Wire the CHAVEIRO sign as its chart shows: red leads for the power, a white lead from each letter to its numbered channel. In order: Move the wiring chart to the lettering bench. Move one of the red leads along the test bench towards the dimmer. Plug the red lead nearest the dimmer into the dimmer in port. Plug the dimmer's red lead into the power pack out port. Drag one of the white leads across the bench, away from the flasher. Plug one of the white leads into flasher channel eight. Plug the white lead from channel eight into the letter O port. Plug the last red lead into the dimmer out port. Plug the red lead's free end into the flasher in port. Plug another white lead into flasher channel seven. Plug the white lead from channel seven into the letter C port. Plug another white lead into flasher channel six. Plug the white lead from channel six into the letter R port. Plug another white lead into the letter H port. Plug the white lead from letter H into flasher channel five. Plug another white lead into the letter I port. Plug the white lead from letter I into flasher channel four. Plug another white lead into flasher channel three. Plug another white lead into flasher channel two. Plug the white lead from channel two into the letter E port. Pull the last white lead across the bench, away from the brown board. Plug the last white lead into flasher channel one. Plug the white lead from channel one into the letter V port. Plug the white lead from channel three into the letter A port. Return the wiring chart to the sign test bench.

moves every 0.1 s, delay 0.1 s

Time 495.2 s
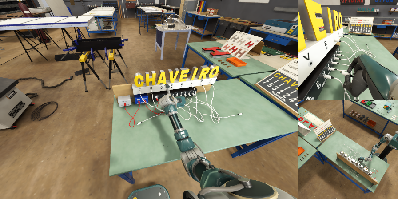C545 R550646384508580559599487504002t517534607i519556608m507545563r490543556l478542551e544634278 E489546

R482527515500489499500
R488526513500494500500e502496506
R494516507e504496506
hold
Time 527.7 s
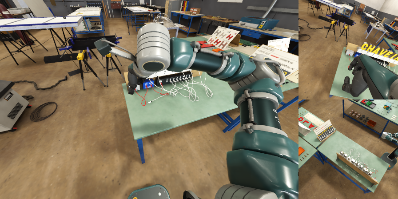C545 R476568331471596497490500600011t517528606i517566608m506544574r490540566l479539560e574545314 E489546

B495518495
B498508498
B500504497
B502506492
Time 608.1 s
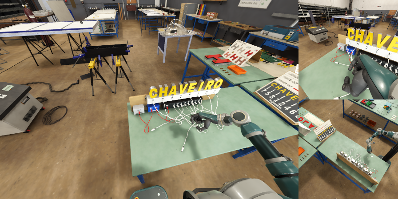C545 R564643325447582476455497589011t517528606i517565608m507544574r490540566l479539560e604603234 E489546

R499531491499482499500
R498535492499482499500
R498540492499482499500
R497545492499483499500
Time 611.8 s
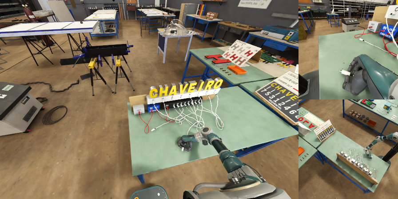C545 R556703312469582452415499553004t518533606i518561608m507544574r490540566l479539560e584624257 E489546

Rt500502500i500495500
Rt500499499i500499499
Rt500503498i501496498m500500499r500501499l500500499
Rt500507497i501493496m500500497r500500497l500500497
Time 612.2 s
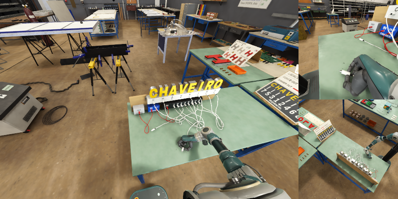C545 R556703312469582452415499553002t518533607i518557608m507544574r490540566l479539560e584624256 E489546

Rt500508497i501492496l501500497
Rm500500497r500500497
Rt501508497m500500497r500500497l501501497
R500499498m500500497
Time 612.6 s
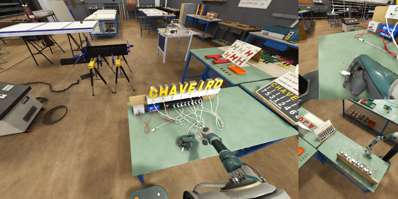C545 R556703312469582451415499553000t518534606i519555607m507544571r490540563l479539557e584624256 E489546

R499495498i502492496m500500497r500500497
R499490498m500500497r500501497l500500498
R499485498t500505497i501494497m500500497l500500498
R499480498t500503498i499496498m500500497r500501498l500500498
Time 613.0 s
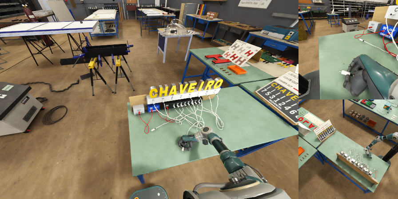C545 R556701312469581451415500553000t518534606i520556608m507544567r490540560l479540554e585623255 E489546

R498475498m500501498r500501499l500501499
R499478499i501496498e512491496
R499489499m500501500r499501500e507494500
R499497499
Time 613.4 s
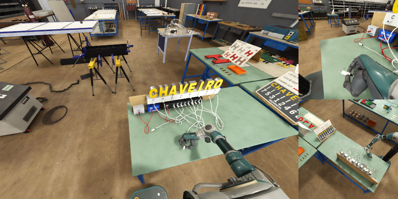C545 R556692312469582451415500553001t517534606i519556608m507544564r490541558l479541552e590620252 E489546

hold
hold
R500492502500505500500
R501485505499510499500
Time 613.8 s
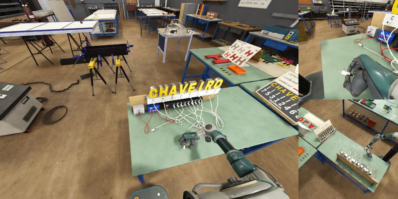C545 R556691312469581451415500553001t517534606i519556608m507545564r490542558l478541552e590619252 E489546

R502484508499514499500
R503487510499516499500
R503489512499518499500
R503489513498518499500
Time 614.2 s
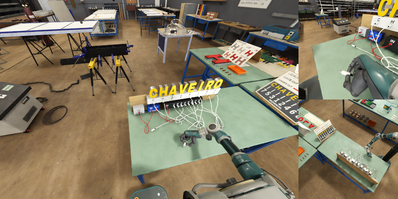C545 R557686316462581456427502568001t517534606i519556608m507545564r490542558l478541552e593617247 E489546

R503490513498518499500
R504490514499518499500
R504491515499518499500
R503491515498518499500
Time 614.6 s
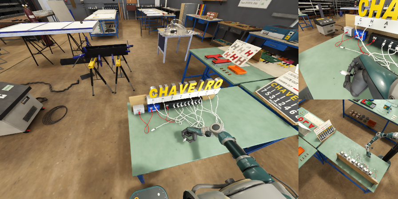C545 R559681323452581466448506585001t517534606i519556608m507545564r490542558l478541552e595616243 E489546

R503492516498518499500
R503492516498518499500
R504492516498518500500
R504492516498518500500
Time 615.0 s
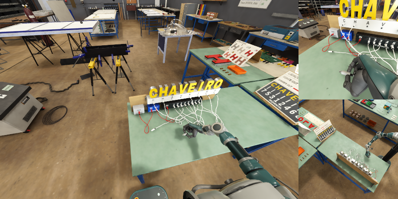C545 R561678330446581477473509596001t517534606i519556608m507545564r490542558l478541552e596615240 E489546

R503492517498518500500
R503492518499518500500
R503493518498518500500
R503493517498518500500
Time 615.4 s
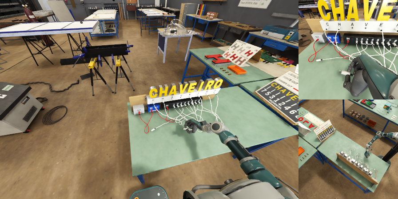C545 R563675339441580490500512599001t517534606i519556608m507545564r490542558l478541552e596614240 E489546

R503493518498518500500
R502493518498518500500
R502493518498518501500
R503493518498518501500
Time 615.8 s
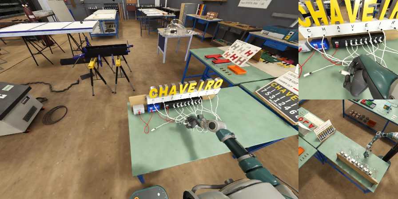C545 R565673347440580503526516595001t517534606i519556608m507545564r490542558l478541552e596615242 E489546

R503494519498518501500
R503493519498518501500
R503493519498518501500
R503494520499518501500
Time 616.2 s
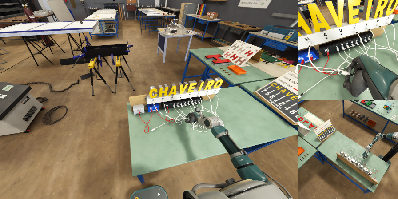C545 R567670356441579516550520584001t517534606i519556608m507545564r490542558l478541552e591620245 E489546

R502494520499518501500
R502494520498518502500t500503499i501495497
R502495521498518502500
R502495521499518501500
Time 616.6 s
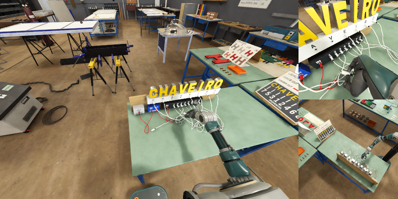C545 R569668366446579530570523567001t517534606i519556608m507545564r490542558l478541552e582626251 E489546

R502495522499518501500e480508523
R502495522499518502500i500496498e480506525
R501495523499518502500m500500501e478504527
R501495523499518502500
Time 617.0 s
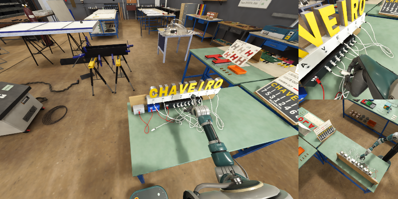C545 R571666377453578542585526546001t517534607i519556608m507545564r490542558l478541552e573630261 E489546

R500495523499517501500
R499496523500516501500
R498497525500512501500
R497497524500507501500
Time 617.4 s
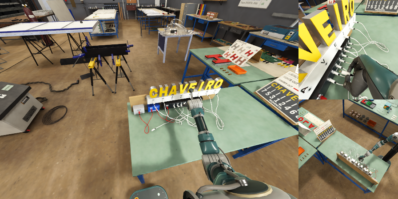C545 R571664387463577552593529523001t517534607i519556608m507545565r490542558l478541552e564630273 E489546

R498497514500503500500i501495497
R499498503m500500499
R499499498
Ri501496498
